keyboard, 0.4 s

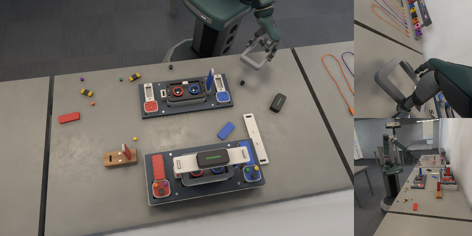R 351 680 580, -20 95 -24, 75 -1 -66, 60, tips 15 -5 124, 15 97 126, 6 44 64. Base. Camera 826, 3 92 39, 100 -3 0

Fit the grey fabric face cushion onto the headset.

> a90 r42 s39 e13 l1 x15 middle 0 1 -2
